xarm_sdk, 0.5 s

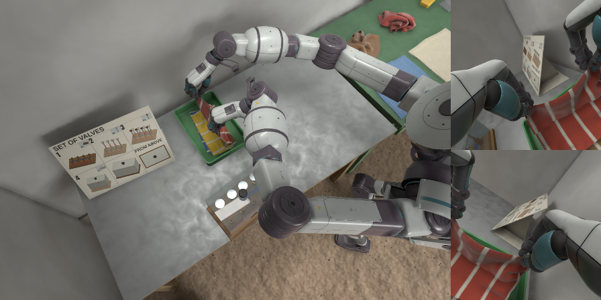R 1012 22 201, 13 20 -97, 55 80 24, 0, tips 19 48 154, 30 63 155, 6 63 155. L 864 125 203, 27 12 -95, -69 -67 -28, 0, tips 22 -48 154, 31 -64 155, 6 -63 154. Base. Camera 519 630 1268, 23 -36 -91, -91 -42 -6
right.set_servo_cartesian([1011.5, 21.8, 200.9, 166.3, -0.2, 145.2])
right.set_gripper_position(0)
right.move_thumb(19.0, 47.8, 153.8)
right.move_index(30.0, 62.8, 154.7)
right.move_middle(5.8, 62.7, 154.9)
left.set_servo_cartesian([864.0, 125.4, 203.0, -163.4, -5.6, -47.5])
left.set_gripper_position(0)
left.move_thumb(21.7, -48.4, 154.3)
left.move_index(31.5, -64.1, 155.4)
left.move_middle(6.3, -62.7, 153.5)
base.move(0.0, 0.0, 0.0)

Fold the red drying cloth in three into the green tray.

right.set_servo_cartesian([1023.0, 40.7, 182.6, 166.3, -0.2, 144.7])
right.move_thumb(25.3, 81.0, 139.5)
right.move_index(28.1, 42.8, 145.4)
right.move_middle(6.6, 51.5, 149.2)
left.set_servo_cartesian([875.8, 145.1, 184.7, -163.3, -4.7, -47.3])
left.move_thumb(25.4, -81.6, 140.3)
left.move_index(28.1, -41.3, 145.3)
left.move_middle(6.7, -55.4, 149.7)
